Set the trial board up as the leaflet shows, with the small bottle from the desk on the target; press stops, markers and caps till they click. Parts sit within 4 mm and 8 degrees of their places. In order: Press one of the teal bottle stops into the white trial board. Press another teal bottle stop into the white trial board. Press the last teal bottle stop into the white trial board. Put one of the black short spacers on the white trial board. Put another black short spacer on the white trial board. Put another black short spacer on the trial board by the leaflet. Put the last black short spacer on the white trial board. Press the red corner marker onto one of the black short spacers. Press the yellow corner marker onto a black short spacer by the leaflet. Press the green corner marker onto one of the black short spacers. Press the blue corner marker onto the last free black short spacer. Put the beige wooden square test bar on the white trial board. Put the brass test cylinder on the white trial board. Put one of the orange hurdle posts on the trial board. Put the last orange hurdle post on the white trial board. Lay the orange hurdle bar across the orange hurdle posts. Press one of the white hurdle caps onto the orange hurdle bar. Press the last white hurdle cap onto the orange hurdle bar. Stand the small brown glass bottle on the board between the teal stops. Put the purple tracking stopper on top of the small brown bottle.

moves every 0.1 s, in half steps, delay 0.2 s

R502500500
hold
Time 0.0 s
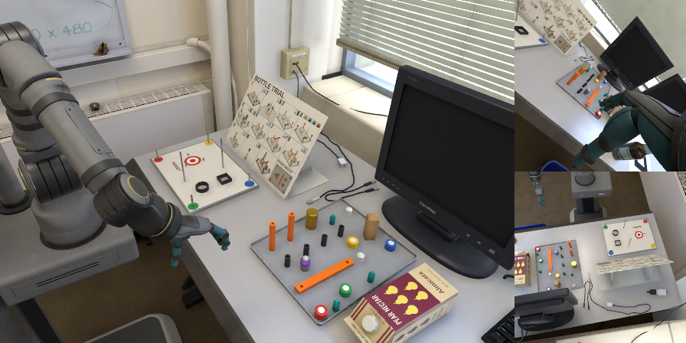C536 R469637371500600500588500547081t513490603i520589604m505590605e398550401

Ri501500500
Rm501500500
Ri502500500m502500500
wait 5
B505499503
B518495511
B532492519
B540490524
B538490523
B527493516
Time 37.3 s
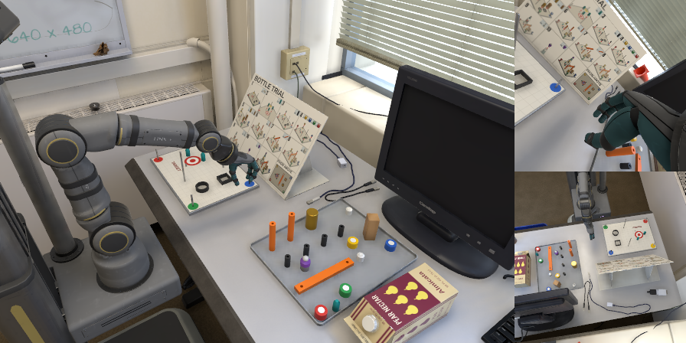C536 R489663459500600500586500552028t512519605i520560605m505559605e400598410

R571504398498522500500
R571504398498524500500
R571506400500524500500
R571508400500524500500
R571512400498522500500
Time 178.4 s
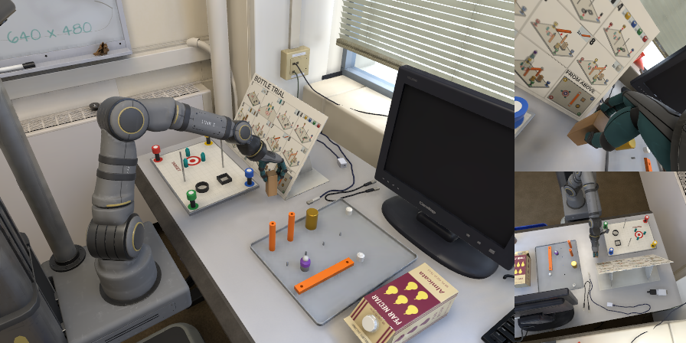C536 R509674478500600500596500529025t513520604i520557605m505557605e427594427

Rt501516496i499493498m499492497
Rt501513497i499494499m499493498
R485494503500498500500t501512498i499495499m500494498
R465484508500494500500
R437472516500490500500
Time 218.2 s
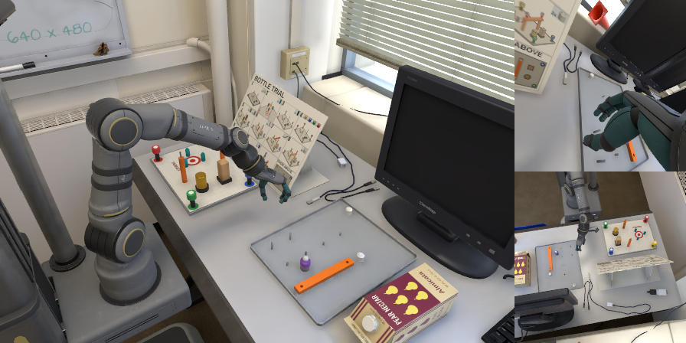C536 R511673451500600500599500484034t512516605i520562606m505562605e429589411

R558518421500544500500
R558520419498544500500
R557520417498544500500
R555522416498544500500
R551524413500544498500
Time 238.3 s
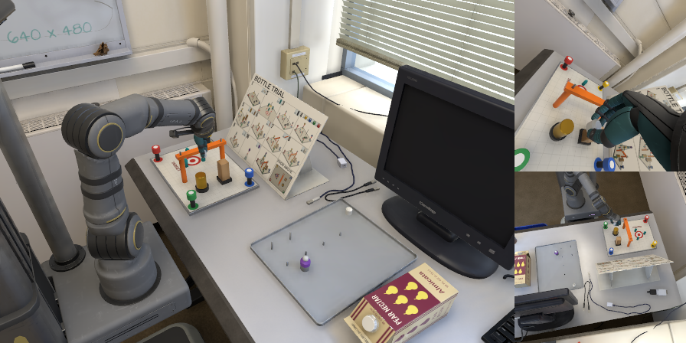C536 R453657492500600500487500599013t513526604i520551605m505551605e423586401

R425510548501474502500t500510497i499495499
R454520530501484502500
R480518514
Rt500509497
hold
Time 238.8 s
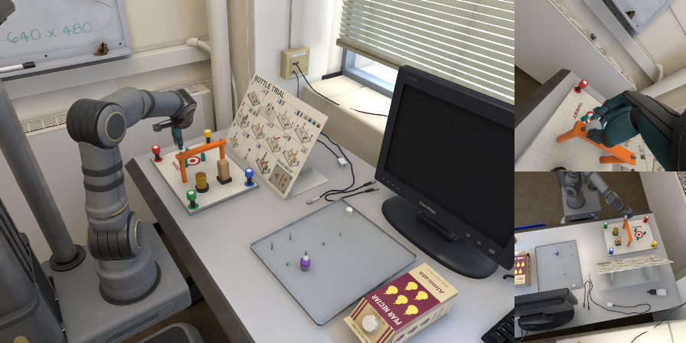C536 R435659503500600500466500594013t512526604i520551605m505551605e421587410

Rt500508498i499496499m501495498
Rt500509498
R502500499500498500500
hold
hold
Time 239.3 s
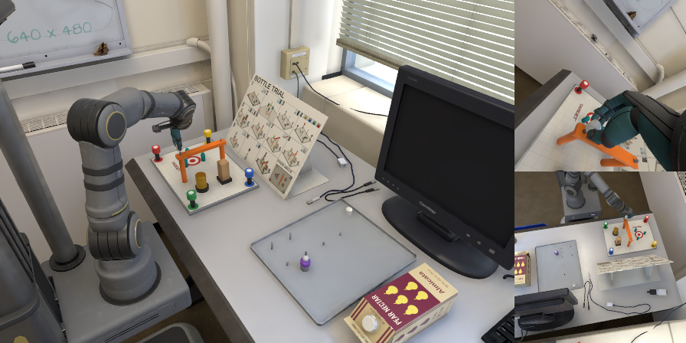C536 R435660503500600500466500594014t512525604i520551606m506551605e421588410

Rt501508498m499496499
Ri500497499
Rt501507498
Rt500506498m500497498
R502504500
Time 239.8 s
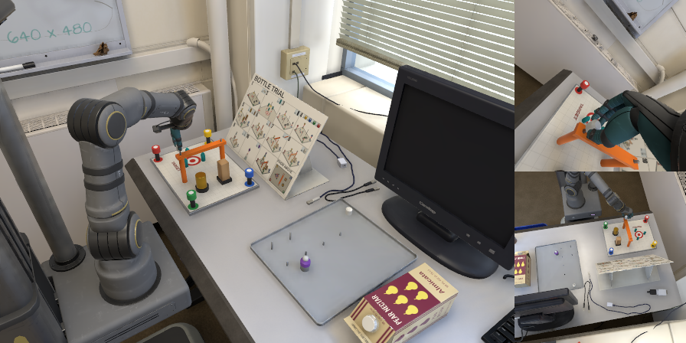C536 R435660503500600500465500594014t512525604i520551606m505551606e421588411

R502510500
R502514500t501510497i499496498m500495498
R500514500t501515496i499493498m500493498
Rt502518494i498492497m500491496
Rt502520493i498491497m499490496
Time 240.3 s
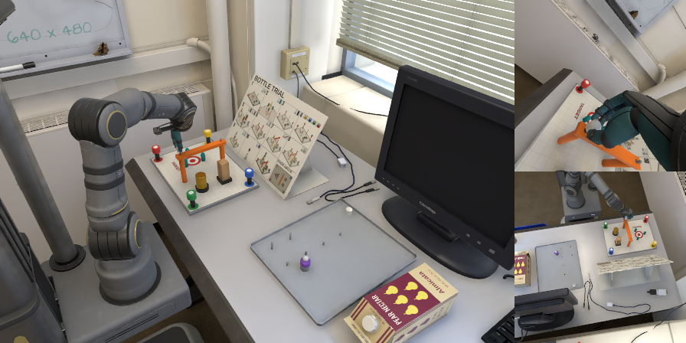C536 R435662504500600500465500594013t512525604i520551605m505551605e421588411

Rt502517494i498492497m499491496
Rt501516495m499492496
Rt501514496i499493498m500493497
hold
Rt501513496i499494498m500494497
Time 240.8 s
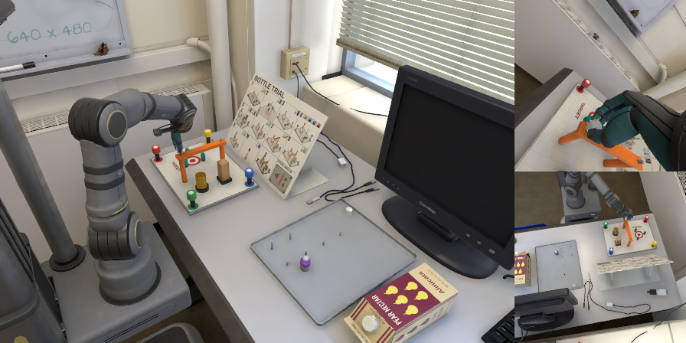C536 R435663504500600500465500594012t513526604i520550605m505550605e421588412

Rt501511497i499495498m500494498
Rt501510497i499496498m500495498
Rt500509498i499496499
Rm500496498
Rt500511497i499495499m500495498
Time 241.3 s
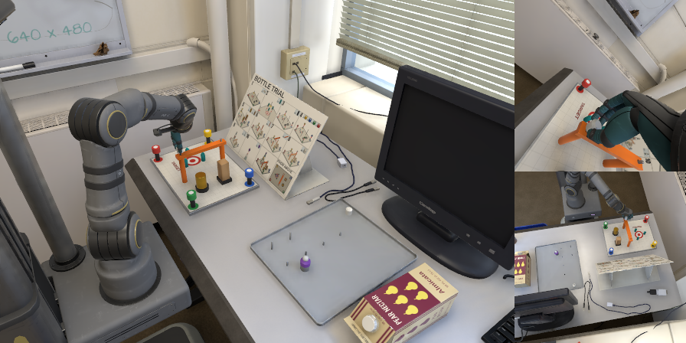C536 R435663504500600500465500594013t513526604i520551605m505551605e421588412

R502490499t501510497
R502480499t501509497i499496498m500496498
R502482499t500507498i499497499
Rm500497499
Rt501510497i499495498m500495498
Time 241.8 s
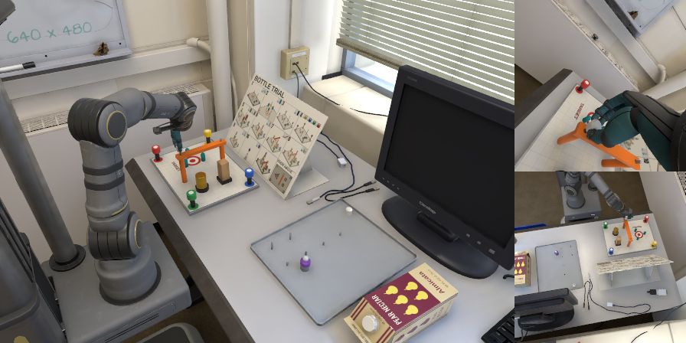C536 R435661504500600500465500594013t513525604i520551605m506551605e421588411

R502498500t501515496i499493498m499493498
Rt501514496m499493497
Rt501515496
Rt501512496
Rt500511497i499494498m500494497
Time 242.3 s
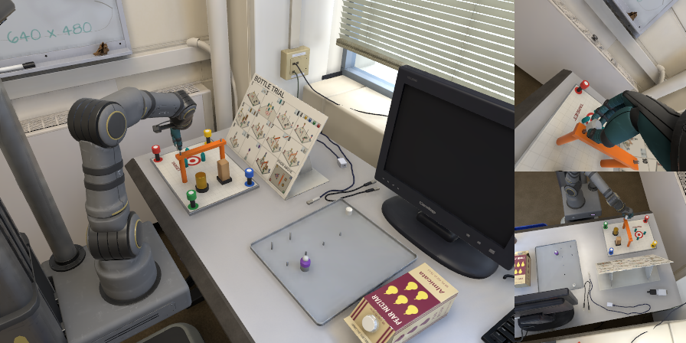C536 R435660504500600500465500594012t513526604i520551605m505551605e421588411

Rt500509498i499495499m500495498
Rt500507498i499496499
Rt500507498m501496498
Rt500504499i500498499m501497499
R500506498t500504499i500499499m500498499
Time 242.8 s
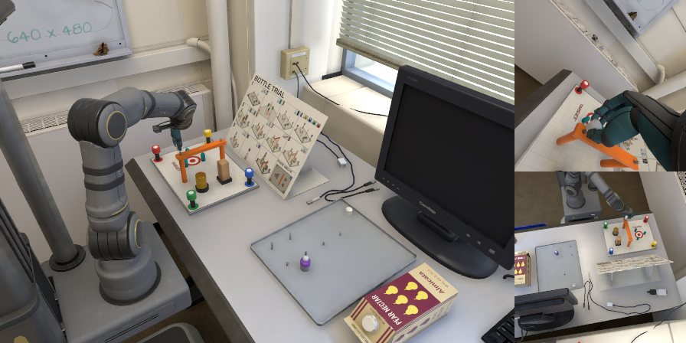C536 R435660504500600500465500594013t513525605i520551606m505551605e421588411

R501512496t500504499
R501516496t500505498i499498499
R500514498t500508498i499496499m500496499
R500510498t501512497i499494499m500494498
Rt501517494i499492497m500492496
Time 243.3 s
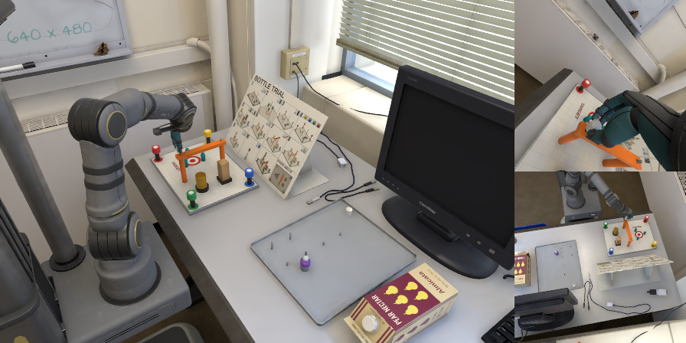C536 R435662503500600500465500594014t513525604i520551605m505551605e421588411

Rt501517494m500491496
Rt501514496i498493498m500492497
Rt501512496i498494498
hold
Rt501510497i499495498m500493497
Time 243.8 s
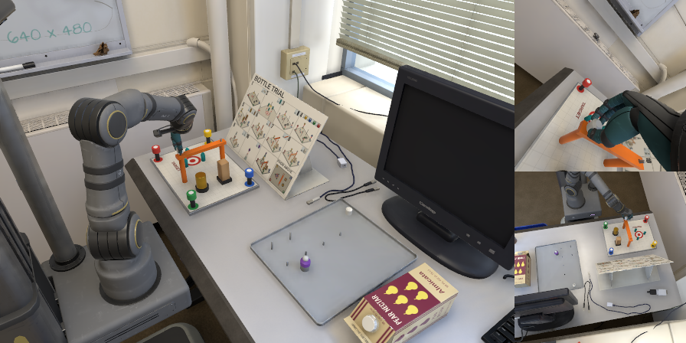C536 R435663503500600500465500594012t512527604i520551605m505551605e421588412

Rt501508498m500494498
Ri499496499m500494497
hold
hold
R502504500t502517494i499492497m499491495
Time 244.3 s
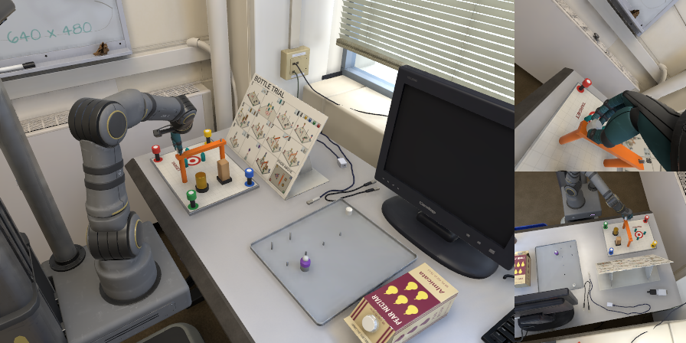C536 R435663503500600500465500594013t512526604i520551605m505551605e421588412

R502508500t504527489i498486495m499486493
R504514501t504531486i497485494m499484492
R502518499i497485494m499484492
R502522499t504530485
R502524499
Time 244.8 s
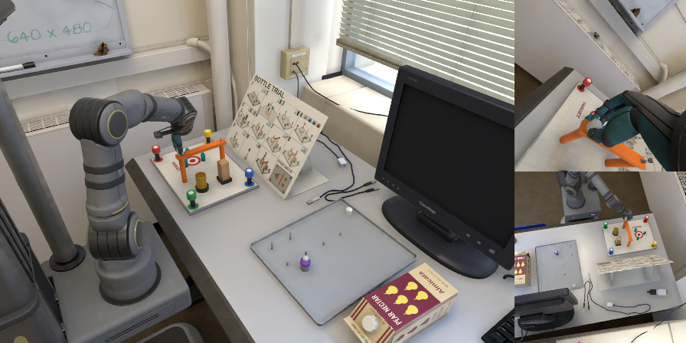C536 R435665504500600500465500594011t512527604i520550605m506551605e421588412

R502522500
Rm504488494
hold
hold
R500520500
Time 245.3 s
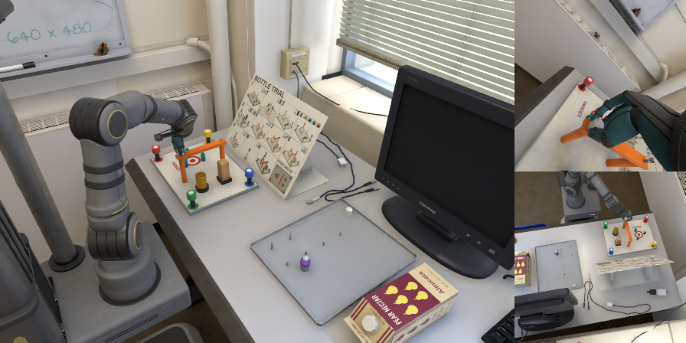C536 R435666503500600501465499594009t513528603i520549605m502548604e421588413

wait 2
R498510500
R498502500
R498496500
R498490500
Rm500485492
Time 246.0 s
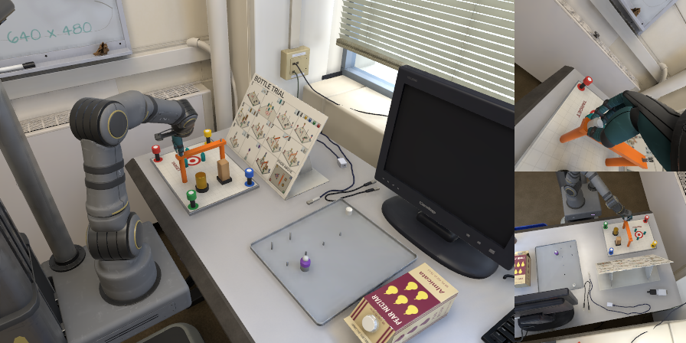C536 R435666503500600501466500594009t514528603i521550605m504549605e421588413

hold
R500492500
R501492502
hold
Rt503523490i498489495m504490495
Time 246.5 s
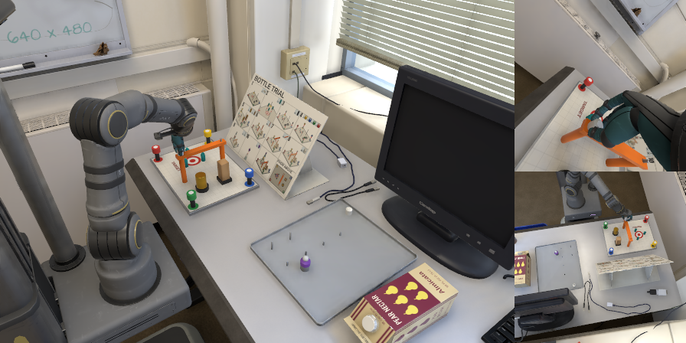C536 R435665503500600500465500594008t513528603i520549605m500548604e421588412

R501494502t501508498i499496499m502497499
R502498500t500499500i500501500m499500500
Ri500501500m498501500
Rt499499499i500502499m498502499
R502498500t500499500i500502500m499503500
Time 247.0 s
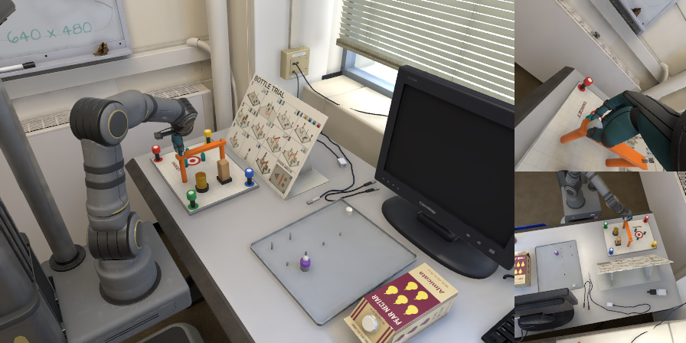C536 R435665503500600500465500594011t513526604i520550605m501548605e421588413

Rt500496500i500507500m500507500
Rt500494501i500508501m502508501
Rt500495500i500506500m503507500
Rt500497500m504504500
R502496499m503502500
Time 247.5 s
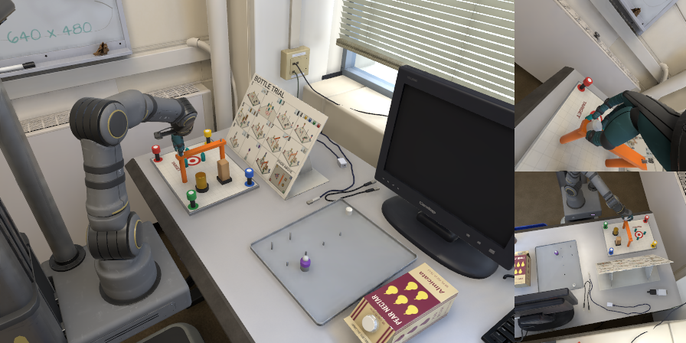C536 R435665504500600500465500594022t513522604i520556605m500555605e421588413

R505476497t500501500m503501500
R514456493500504500500
R544454478500516500500
R577466463500530500500
R600486450500538500500
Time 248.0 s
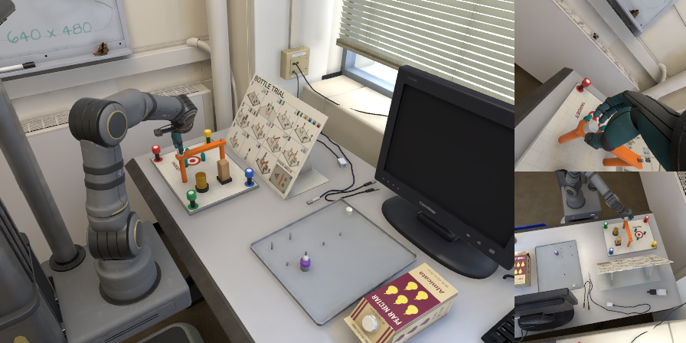C536 R436661503500600500466500594027t513519604i520559605m505559605e421588411

R609500446500542500500t500499500
R613512446500542500500
R615516449500542500500
R616522451500542500500
R618522454500544500500
